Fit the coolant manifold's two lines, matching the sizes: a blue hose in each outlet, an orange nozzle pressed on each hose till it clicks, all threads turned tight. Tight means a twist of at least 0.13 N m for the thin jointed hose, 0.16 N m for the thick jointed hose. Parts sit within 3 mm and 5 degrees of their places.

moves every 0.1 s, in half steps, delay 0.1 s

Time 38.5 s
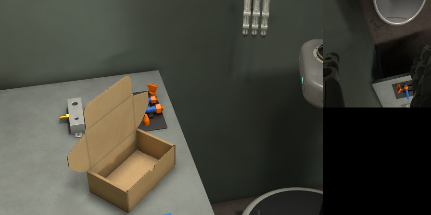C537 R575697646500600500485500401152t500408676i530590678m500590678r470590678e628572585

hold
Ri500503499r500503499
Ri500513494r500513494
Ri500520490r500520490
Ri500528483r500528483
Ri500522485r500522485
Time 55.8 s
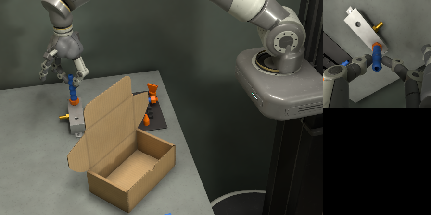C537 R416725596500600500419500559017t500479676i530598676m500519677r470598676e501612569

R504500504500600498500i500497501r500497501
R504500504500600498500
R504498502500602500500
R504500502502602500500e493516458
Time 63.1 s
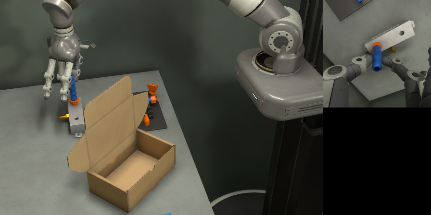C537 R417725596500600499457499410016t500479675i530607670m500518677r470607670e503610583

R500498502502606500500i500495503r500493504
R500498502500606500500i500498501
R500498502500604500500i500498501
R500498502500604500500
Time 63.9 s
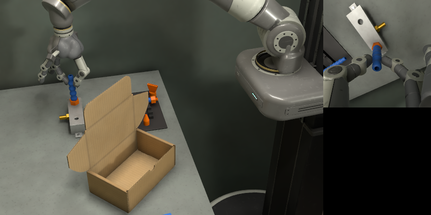C537 R416725596500600500413500549016t500479675i530600674m500518677r470599675e501612569

R502498502500604498500e491516460
R502498502500604500500
R504498502500606500500
R504498502500606500500
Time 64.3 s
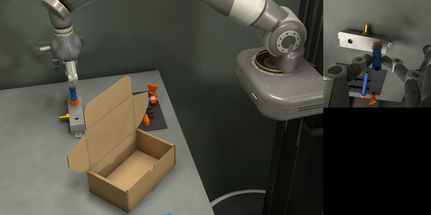C537 R416725596500600500476500597016t500479675i530600675m500518677r470598675e499615561

R504500502500604500500
R504498500500604500500
R504498500500604498500
R502500500500604498500
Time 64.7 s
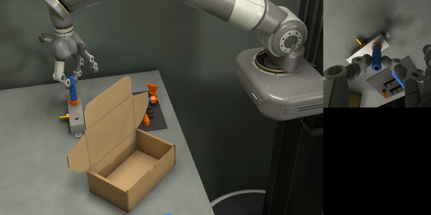C537 R417725596500600500555501583016t500478675i530600675m500518677r470598675e498619553

R502500500500604500500
R502498498500606500500
R502498498500606500500
R502500498500604500500
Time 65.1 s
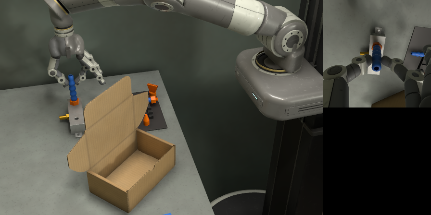C537 R417726596500600500599500516016t500478675i530600675m500518677r470598675e496625546

R502498500500604500500
R500498500500604498500
R500500500500600498500
R500498500500564500500
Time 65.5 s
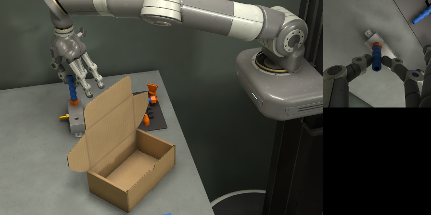C537 R417726596500600500579500439016t500478675i530600675m500518677r470598675e494633540

hold
R500498500500502500500
hold
Rt500512496i500499500m500483493r500499500
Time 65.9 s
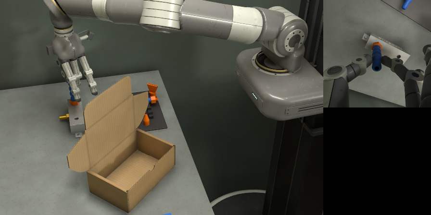C537 R417726596500600499559499419016t500479675i530600675m500518677r470598675e494636538

Rt500505499m500493498
R500498500500498500500t500499500i500501500m500501500r500501500
R500500500500496500500t500498500i500501500m500502500r500501500
R500500500500492500500t500497500m500503500
R502500500500458500500t500497500m500503500
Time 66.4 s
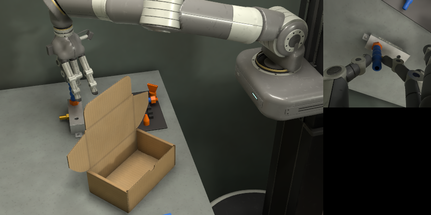C537 R417725596500600499561499421021t500477676i530600675m500520678r470599675e494636538

R502500500500420500500e506476512
R502500502500402500500
R500500502500400500500i500506497m500501500r500506497
R500498500500400502500t500499500i500513492m500501500r500514491
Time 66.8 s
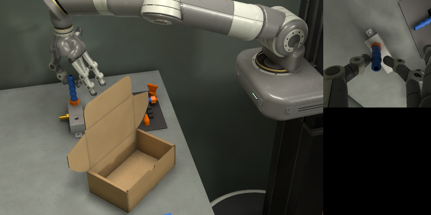C537 R417726596501600500595499470026t500474676i530600675m500523678r470599675e495631541

R500498500500400502500i500513492m500502500r500519488
R500500500500398500500i500516488r500517488
R500500500500400500500r500513490
R500498500500400500500i500509493
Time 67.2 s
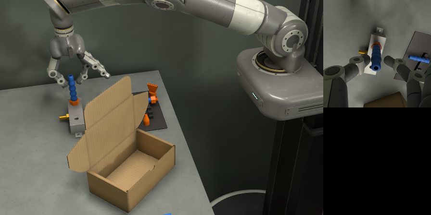C537 R417726596500600500588500547028t500473676i530617664m500525678r470618663e496624548

R500498500500400500500r500504496
R500500500500400500500i500504496r500502498
R500500500500400500500r500502498
R500500500500400500500
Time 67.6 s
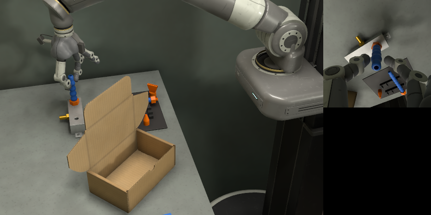C537 R417726596500600500529500596028t500473676i530623658m500525678r470623658e498618555

R500498502500400500500
R500500500498400500500
R500500500498400500500
R500500500500400500500
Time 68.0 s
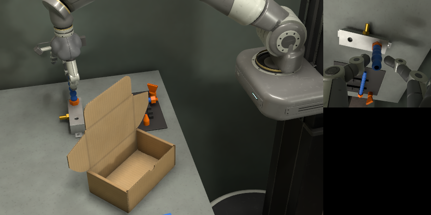C537 R417726596500600500453500588028t500473676i530625657m500525678r470624657e500614563

R500498500500400500500
R500500500500400500500
R500500500500400500500
R500500500500400500500
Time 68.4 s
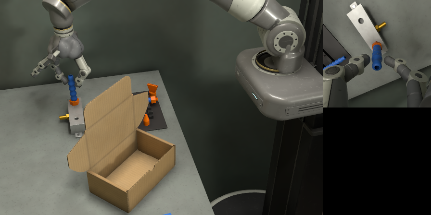C537 R417726596500600500404500529028t500473676i530625657m500525678r470625657e501612571

R500498498500400500500
R500500498500400500500
R500500500500400500500
R502500502500400500500
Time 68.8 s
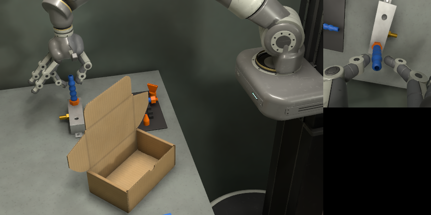C537 R416725596500600500412500452028t500473676i530625657m500525678r470625657e502611578

R502500500500400500500
R500500500500400500500
R500500500500400500500
R502500500500400500500
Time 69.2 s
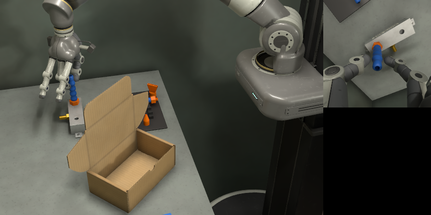C537 R417725596500600500472500404028t500473676i530625657m500525678r470625657e504610584

R502500500500400500500e503502520
R500500498500400500500
R500500498500400500500t500504500m500497500
R500500502500400500500t500505500m500495500
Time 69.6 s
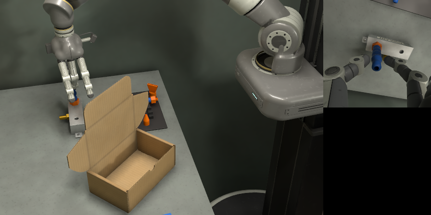C537 R417725596500600500548500412028t500473676i530625657m500525678r470625657e505611590

R500500502500404500500t500505500
R500500500500440500500t500505500m500495500
Rt500501500m500499500
Rt500506498i500498502m500492497r500498502
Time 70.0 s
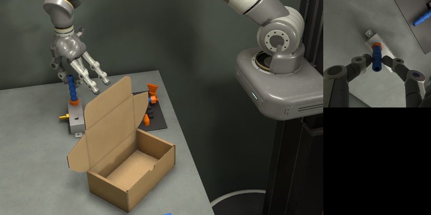C537 R417725596500600500588500452020t500477676i530625657m500520678r470625657e505612595

R500500498500508500500t500511495i500493506m500484493r500493506
R500500498500542500500t500516493i500493506m500478490
R500498498500580500500i500492506m500479491r500492506
R500498498500598500500t500515494i500492506r500492506
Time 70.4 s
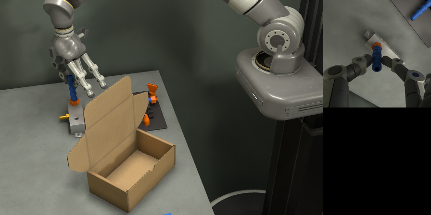C537 R417726596500600500574500433016t500479675i530619662m500518677r470619662e505612594

R500498498500602500500i500492506r500492506
R500498500500602500500i500492505r500492505
R498498500500602500500i500492505r500492505
R498498500500600500500i500492505r500492505
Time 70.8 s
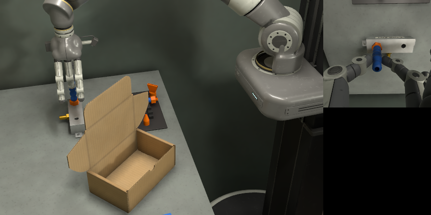C537 R417726596500600500504500400016t500479675i530609669m500518677r470609669e504611588

R498498500500600500500i500492505r500492505
R498498500500600500500i500492505r500492505
R498498502500600500500
R498498502500602500500
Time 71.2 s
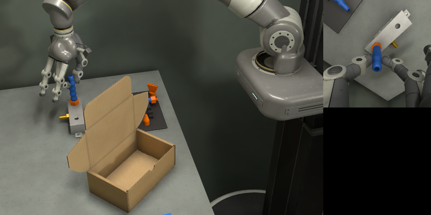C537 R417726596500600499432500426016t500479675i530600674m500518677r470600674e503611582

R500498502502602500500
R500498504502600500500r500500499
R500498504500600500500
R500498504500600500500
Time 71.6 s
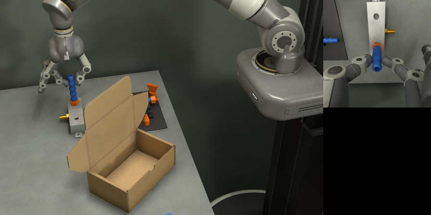C537 R416726596500600500400500496016t500479675i530598676m500518677r470598675e502611575

R502498504500600500500r500497501
R502498504500602500500
R502498504500602498500
R504498504500600498500
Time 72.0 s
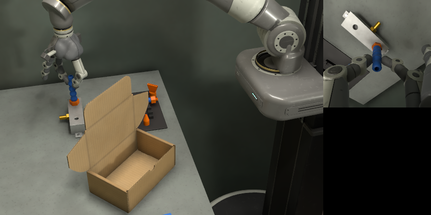C537 R416726596500600500427500568016t500479675i530598676m500518677r470595676e501612568

R504498504500600500500e493512462
R504498504500602500500
R504498502500602500500
R504498502500602498500
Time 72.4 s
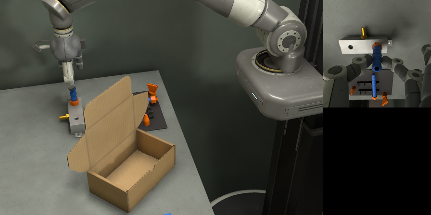C537 R416726596500600499497501600016t500479675i530598676m500518677r470595676e499616560

R506500502500602498500
R508500500502602498500
R504500502500602500500
R502500502500602500500
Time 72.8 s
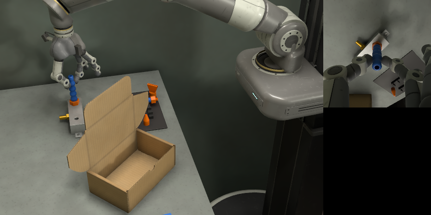C537 R417726596500600500569500573016t500479675i530598676m500518677r470595676e497620553

R500500504500600498500
R502500502500600498500
R502502506502602500500
R502502508502604500500
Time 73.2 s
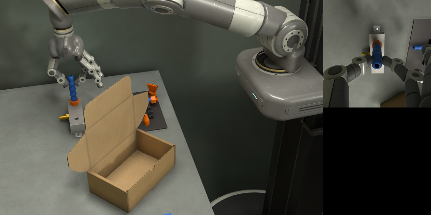C537 R417726595500600499600500504016t500479675i530598676m500518677r470595676e496626546

R502502508500602498500
R504502510500602498500
R508502516502598498500m500483493
R512502518502564498500m500483493
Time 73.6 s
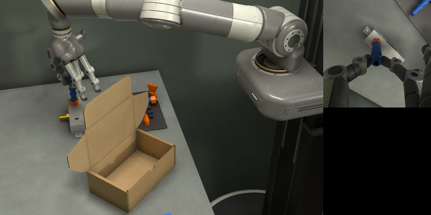C537 R415726594500600499573500432010t500480675i530598676m500513675r470595676e494633539

R514502516502524498500
hold
hold
Rt500511496m500487495
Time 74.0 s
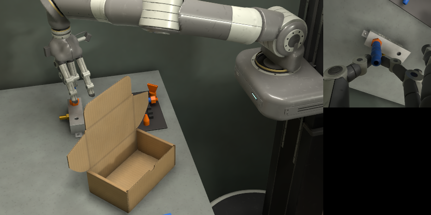C537 R415726594500600499559500420010t500480675i530598676m500513675r470595676e494636538

R516500516502498498500t500504498m500495498
Rt500499500m500501500
R516502514500494498500t500498500m500502500
R514502514500468500500t500498500m500502500
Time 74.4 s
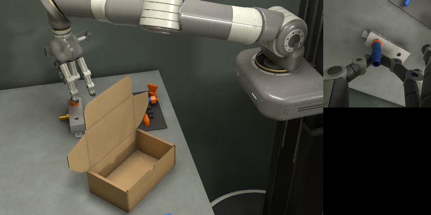C537 R415726595500600500561500421015t500478675i530598676m500516676r470595676e494636538

R510502508500440500500t500498499m500501499
R504502504500430500500
R500502502500428500500t500503499i500526482m500497499r500529481
R500500500500428500500t500513496i500521486m500483494r500524486
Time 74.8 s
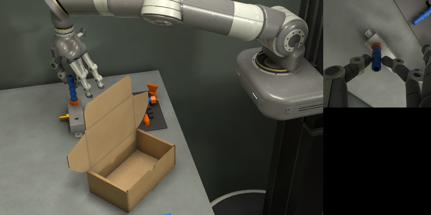C537 R417726596500600500589500454021t500475675i530598675m500519676r470595676e495632541

R500498498500434500500t500521492i500510493m500471487r500512493
R500498500500462500500t500523491i500494504m500468485r500492505
Rm500469485r500492506
Ri500492505r500492505
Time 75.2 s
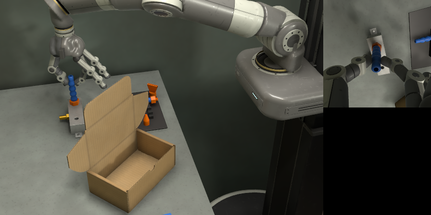C537 R417726597500600500600500491015t500478675i530612667m500517676r470611667e496627545

R500500496500506500500i500492505r500492505
R500500496500526500500i500492505r500492505e498516484
R500498496500546500500i500492505r500492505
R500498496500552500500i500493504r500494503
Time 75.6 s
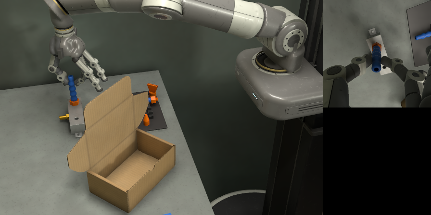C537 R417726597500600500597500478015t500478675i530603672m500517676r470602673e495629543

R498500496500550500500
R498500494500532500500
Rr500498501
R496500492498504500500
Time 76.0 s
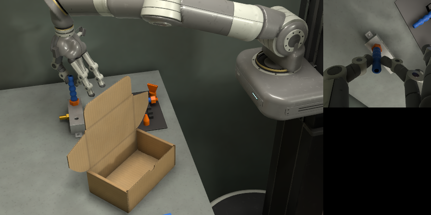C537 R417726597500600500587500451014t500480674i530598675m500517676r470597675e495632541

hold
hold
R496500490500524502500
R496500490500544502500
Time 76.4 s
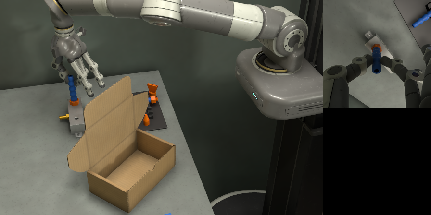C537 R417726597501600500586500448014t500480674i530598676m500517676r470596676e494633541

R494500490500532500500
hold
hold
R492500490498502502500t500515494i500499500m500476489r500499500
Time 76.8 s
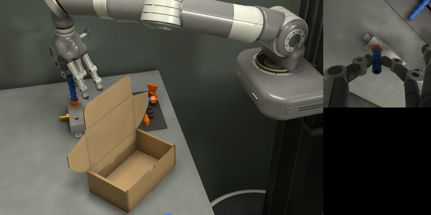C537 R418726597501600501575500434013t500480674i530598676m500516676r470596676e494635539

Rt500505498m500492497
Rt500499500i500501500m500501500r500501500
Rt500498500i500501500m500502500r500501500
R494500490t500497500m500502500
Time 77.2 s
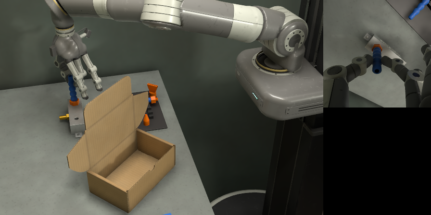C537 R417726597500600500575500433017t500479675i530598675m500519677r470596676e494635539

R498500494500500500500t500497500m500502500
hold
Rt500498499
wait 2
Rt500499500i500507496m500501500r500508496
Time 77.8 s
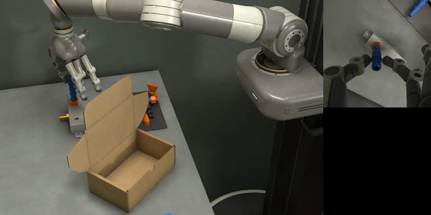C537 R417726596500600500575500434024t500474674i530598676m500521677r470596676e494635539

R502500502t500499501i500515491m500503501r500516491
Rt500498501i500516490m500504501r500517490
Rt500498501i500515490r500515490
Ri500513490r500512491
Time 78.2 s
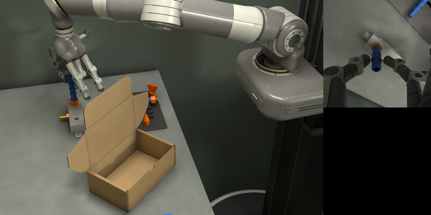C537 R417726596500600500575500433028t500473675i530612667m500524677r470611668e494634539

Rt500499501i500510492r500510492
R500500500500476500500m500501501r500508493
R500500500500434500500i500503497
R500498502500408500500m500501500
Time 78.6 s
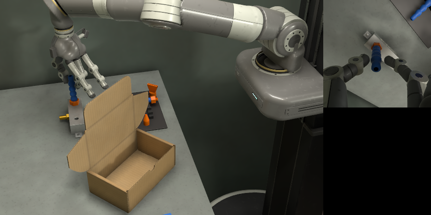C537 R417726596500600500584500445031t500472676i530624658m500526678r470623659e494634539

R500498502500400500500i500501499
R500498500500398500500i500504496
R500500500500398500500
R500500500500398500500i500504496
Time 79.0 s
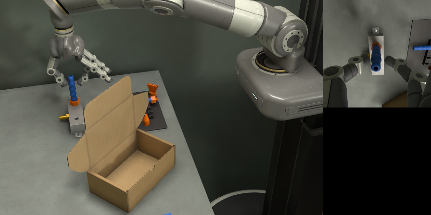C537 R417726596500600500598500521031t500472676i530622660m500526678r470625657e496626545

R500498500500398500500i500504496
R500498500498400500500
R500500500498400500500
R500500500500398500500
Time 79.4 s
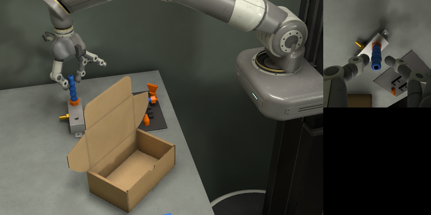C537 R417726596500600500554500584031t500472676i530622660m500526678r470625657e498620553

R502500500500398500500
R502498500500400500500
R500500500500400500500
R500500500498398500500
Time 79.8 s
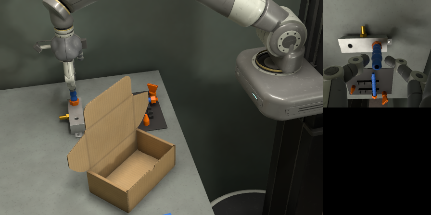C537 R417726596500600500477500597031t500472676i530622660m500526678r470625657e499615560

R500500500498398500500
R500498500500400500500
R500500500500400500500
R500500500500400500500
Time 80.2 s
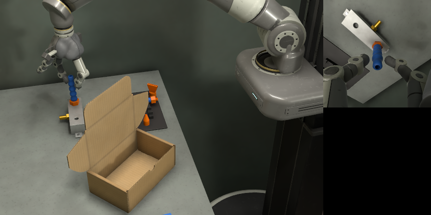C537 R417726596500600500414500552031t500472676i530622660m500526678r470625657e501612568

R500500500500400500500
R502500500500398500500
R502500500500398500500
R500500500498398500500
